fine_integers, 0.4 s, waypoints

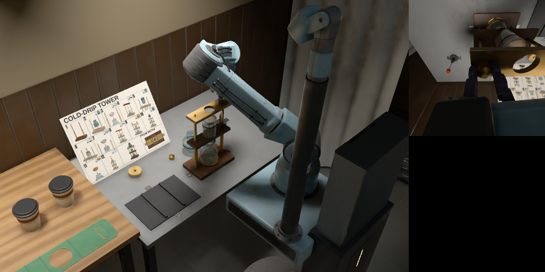R 502 -93 309, 1 0 -100, -20 98 0, 24. Base. Camera -513 946 1285, 57 -52 -63, -67 -74 0
50205,-9349,30889,-3206,31187,30,2365,0,0,0

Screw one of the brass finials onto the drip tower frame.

49894,-9153,30888,2178,31305,24,4,5,-21,0
